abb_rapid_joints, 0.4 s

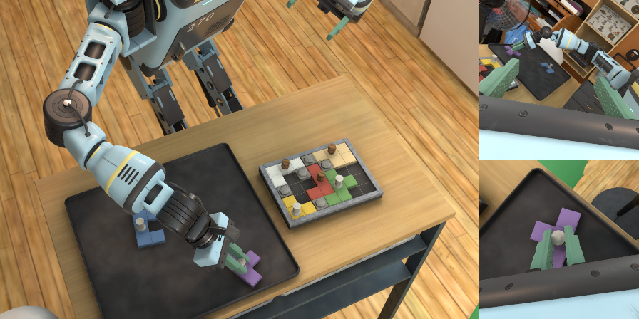R joints 115 62 -101 76 -69 42 -31, 652 -415 857, 50 35 -79, 57 -82 0, 17. L joints 66 31 -18 135 -91 58 12, 404 46 1125, 18 -98 -7, -91 -19 36, 110. Torso joints 381. Base. Camera 1064 -821 1984, -44 42 -79, 69 72 0
T_ROB_R: MoveAbsJ [115.2,61.7,-100.5,75.8,-69.4,42.3,-31.1], vmax, fine, tool0;
T_ROB_R: g_MoveTo 16.9;
T_ROB_L: MoveAbsJ [66.3,31.2,-18.3,135.3,-90.9,57.8,12.3], vmax, fine, tool0;
T_ROB_L: g_MoveTo 110.0;
Set_torso [380.9];
Set_base [0.0,0.0,0.0];

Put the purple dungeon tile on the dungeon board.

T_ROB_R: MoveAbsJ [120.1,63.2,-99.0,77.9,-71.1,47.9,-27.8], vmax, fine, tool0;
T_ROB_R: g_MoveTo 0.2;
